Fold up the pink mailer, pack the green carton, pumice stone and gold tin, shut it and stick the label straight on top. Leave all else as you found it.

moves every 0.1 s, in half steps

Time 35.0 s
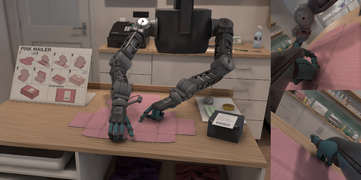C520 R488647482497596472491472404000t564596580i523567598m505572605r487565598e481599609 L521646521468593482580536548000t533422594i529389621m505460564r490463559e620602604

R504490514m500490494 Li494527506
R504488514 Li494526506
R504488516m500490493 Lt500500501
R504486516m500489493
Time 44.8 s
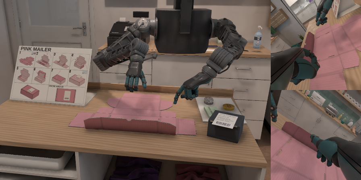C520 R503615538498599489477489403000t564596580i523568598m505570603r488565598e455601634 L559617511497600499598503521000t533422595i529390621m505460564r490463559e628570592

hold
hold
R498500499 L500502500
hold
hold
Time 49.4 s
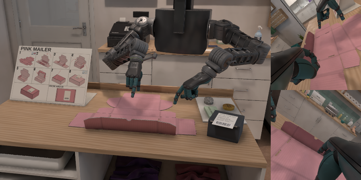C520 R503615537497599490477490403072t515488623i515606624m506544575r490540566e469602642 L559617511497600498598503521000t533422595i529390621m505460564r490463559e651575574

R553500475500488500500 L562500496500490500500 B500501473
R552500474498490499500 L562500496500488500500 B500501473
R553500472498490499500 L563502494500488500500e551492515 B499500474
R553500475500490500500 L563502494500490500500 B499500474
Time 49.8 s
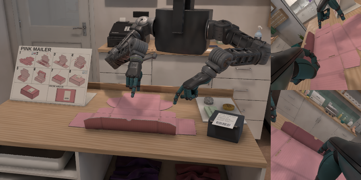C520 R503615537498599490477489403072t515488623i515606624m506544575r490540566e472601644 L559617511497600498598503521000t533422595i529390621m505460564r490463559e653575571

R550500478500490500500 L559500497500490500500 B500500474
R549500475500490500500 L559498497500490500500 B501500474
R549500475500490500500 L559498494500490500500 B500500475
R550500478500490500500 L558500496501490498500 B500500476
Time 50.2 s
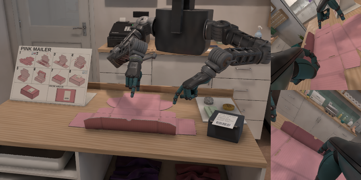C520 R502615538497599490477490403072t515488623i515606624m506544575r490540566e475599646 L558617511497600498598503521000t533422595i529390621m505460564r490463559e655574569

R547500478500490500500 L557502498503490499500 B500501477
R543500476500492500500 L553500496500492500500 B500501477
R543498476500492500500 L551500495500492500500 B499500478
R543502481500492500500e520488481 L550500496500492500500 B500500478
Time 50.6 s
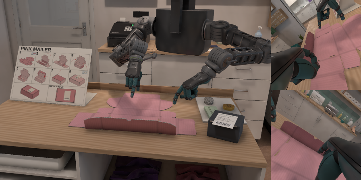C520 R503615538497599490477490403072t515488623i515606624m506544575r490540566e478598648 L558617511497600499598503521000t533422595i529390621m505460564r490463559e656573567

R539502483500492500500 L548502497500492500500 B500500480
R537498480498492499500 L544498495500492500500 B500500480
R537500480500492500500 L543500497500492500500 B500500482
R535502483500494500500 L542502499500494500500 B500500483
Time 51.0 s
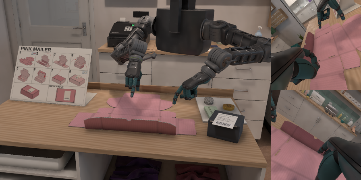C520 R502615538498599490477490403072t515488623i515606624m506544575r490540566e480596650 L558617511497600499598503521000t533422595i529390621m505460564r490463559e657571566

R530500483500494500500 L537500496500494500500 B500500484
R530498485500494500500 L534498496500494500500 B500500485
R527498485500494500500 L530500496500494500500 B500500486
R525498489500494500500 L530500496500496500500 B500500487
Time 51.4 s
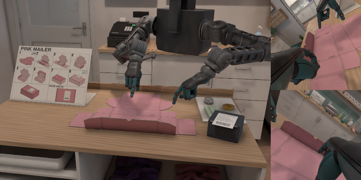C520 R502615538498599490477490403072t515488623i515606624m506544575r490540566e483594650 L558617511497600499598503521000t533422595i529390621m505460564r490463559e658570565

R522502490500496500500 L529500498500496500500 B500501488
R519500490500496500500 L523500499500496500500 B500501490
R517500491 L520500498 B500500492
R513500494500498500500 L517500498500498500500 B500500493
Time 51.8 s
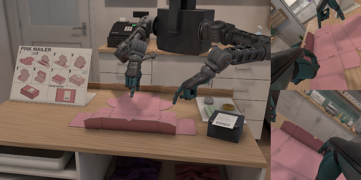C520 R502615538498599490477490403072t515488623i515606624m506544575r490540566e484594651 L558617511497600499598503520000t533422595i529390621m505460564r490463559e658569565

R510500494 L512500500500498500500 B500500494
R509500496500498500500 L510500499 B500500495
R508500498 L508500498500498500500
R503500499 B500500499
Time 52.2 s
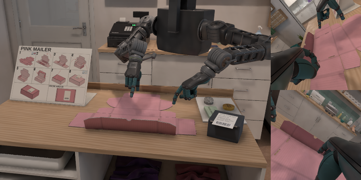C520 R502615538498599490477490403072t515488623i515606624m506544575r490540566e485593652 L558617511497600499598503520000t533422595i529390621m505460564r490463559e658568564

hold
hold
L500500500
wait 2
Re481480501
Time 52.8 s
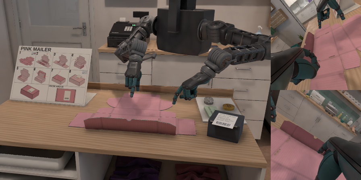C520 R502615538498599490477490403072t515488623i515606624m506544575r490540566e485593652 L558617511497600499598503521000t533422595i529390621m505460564r490463559e658568564

Re465458501
Re458444501
Re462442502
R502500501e468440500
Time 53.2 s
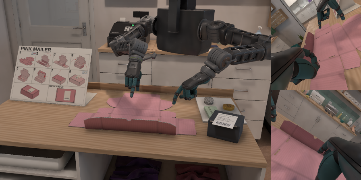C520 R502615538497599490476490403072t515488623i515606624m506544575r490540566e478584652 L558617511497600499598503521000t533422595i529390621m505460564r490463559e658568564

Re473436499
Re478434499
Re482432499
R500500500501500498500e490432497
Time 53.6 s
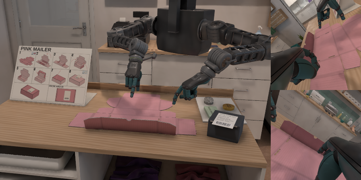C520 R502615538497599490477490403072t515488623i515606624m506544575r490540566e473571651 L558618511497600499598503521000t533422595i529390621m505460564r490463559e658568564

Re495428497
Re499430495
R497500501e502450497 Le500504500
hold
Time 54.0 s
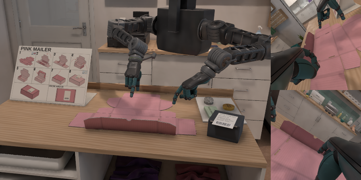C520 R502615538497599490476490403072t515488623i515606624m506544575r490540566e473558651 L558617511497600499598503521000t533422595i529390621m505460564r490463559e658568564

hold
hold
hold
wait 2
R528510528500506500500t500511502i500495502 L492524482501514507500
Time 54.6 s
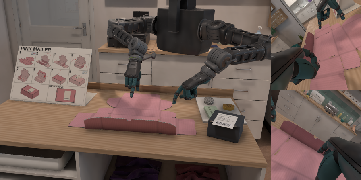C520 R502615538498600490476490403071t515488623i515606624m506544575r490540566e473557651 L558618511497600499598503520000t533422595i529390621m505460564r490463559e658568564

R555518557499510502500t500517500i500489502 L485552466499526513500
R571522573497512501500t500516496i500489501e482492515 L481574457499534518500
R568520571497512501500t499512490i499488496e492494507 L483578461499532518500
R569522569500512500500t500512485i499489491e500496500 L488572472500520512500
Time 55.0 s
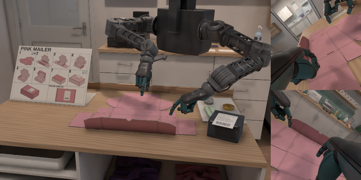C520 R516619552496599489468488406042t515509617i515589623m506544575r490540566e470556653 L554632503485599501599515499000t533422595i529390621m505460564r490463559e650576561

R569522569500512500500t501511487i501487483 L494560487499510506500
R570522572500512500500t502513492i502489486 L499534497
R570524572500512500500t501514497i501490492
R569522569500514500500i501490498e522510482
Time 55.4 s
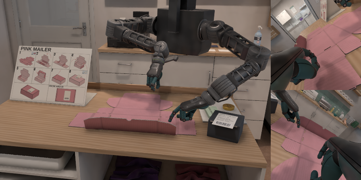C520 R530624566495599488460487409018t517526606i516573608m506544575r490540566e471558652 L553638502484599501599516496000t533422595i529390621m505460564r490463559e646580561

R568526566500512500500t500502500i500498499e525510480
R562538561501510503500t500501498i501494497m500500498r500500498e528516479
R551554552501508503500t500501500i500496500m500500499r501500500e526544483
R531558531500506500500t500500501r500500501e516560493
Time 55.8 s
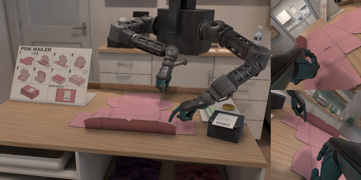C520 R540630577494599488455487412012t517528605i517567606m506544573r490540565e476562648 L554638502484599501599516496000t533422595i529390621m505460564r490463559e646580561

R511552513t501500501m500500501r500500501e506554501
R499532502t501506497i501493497m500500499r500500499
Rt500501500i500498501m500500501r500501500
Rt500505498i501495498m500500499r500500499
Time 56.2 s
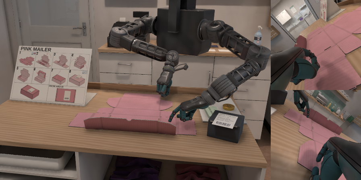C520 R542637579494599488453487412007t518532605i518563607m506543573r490541566e477569648 L553638502484599501599516496000t533422595i529390621m505460564r490463559e646580561

Rt500498501i500502501m500500501r500500501
Ri500502501
hold
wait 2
R500498500
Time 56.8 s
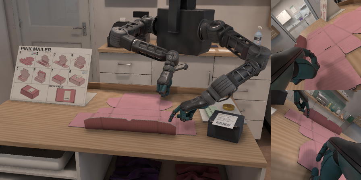C520 R542637579494599488454487412009t518530606i518565608m506543574r490540566e477569648 L554638502484599501599516496000t533422595i529390621m505460564r490463559e646580561

hold
hold
hold
R499520502 L502520501
R501536503e502532504 L502536501
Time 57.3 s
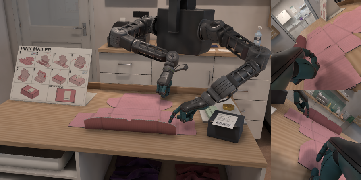C520 R542639579494599488453487412009t518530606i518565608m506543574r490540566e477570648 L554640502484599501599516496000t533422595i529390621m505460564r490463559e646580561

R502532504e502530504 L502532504
Re501516503 L501512503
hold
hold
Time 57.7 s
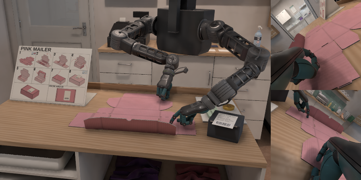C520 R542642579494599488454487412009t518530606i518565608m506543574r490540566e477574649 L554643502484599500599516496000t533422595i529390621m505460564r490463559e646582561

hold
L499504502
R500502500 L502508501
L502514501
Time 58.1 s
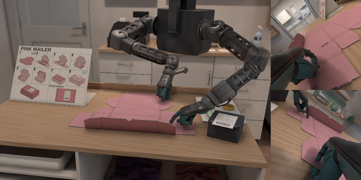C520 R542642579494599488454487412009t518530606i518565608m506543574r490540566e477574649 L554644502484599501599516496000t533422595i529390621m505460564r490463559e646582561

L502516504
L501520505
L503524506
L501524507500500496500
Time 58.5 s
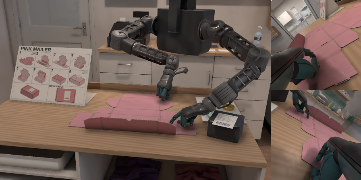C520 R542642579494599488454487412009t518530606i518565608m506543574r490540566e478574649 L555645502482598501598518496000t533422595i529386619m505460564r490463559e646583562

L501522507i499503502
R498500503 Li499507504
Li499508504
Li499508504
Li499511504
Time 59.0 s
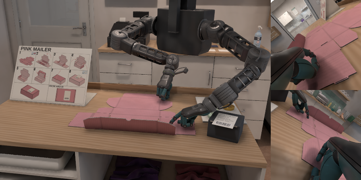C520 R542642579494599488454487412009t518530606i518565608m506543574r490540566e477574649 L554645502481598501598519497000t533422595i529384619m505460564r490463559e647583562

R498502503 L501524507i499512505
R498506503 L501528507i499512505
R501508503 L501532507
R500508504 L500534509i498514505
